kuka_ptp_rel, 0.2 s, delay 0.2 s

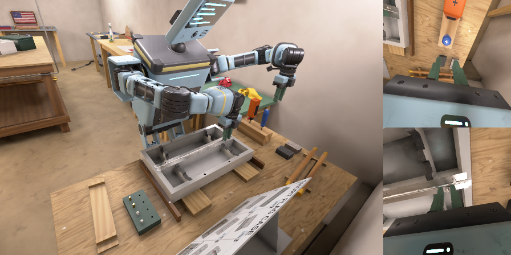R joints 113 -5 -100 91 -88 80 -85, 379 110 96, 1 0 -100, 0 100 0, 17. L joints 140 67 -103 106 105 -100 40, 437 377 273, 0 -1 -100, -1 100 -1, 28. Torso joints 457. Base. Camera 887 -519 643, -66 52 -54, 59 81 6

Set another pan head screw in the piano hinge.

R: PTP_REL {A1 1.76, A2 0.29, A3 1.85, A4 0.39, A5 1.74, A6 1.69, A7 -0.07}
R: GRIP(22.9)
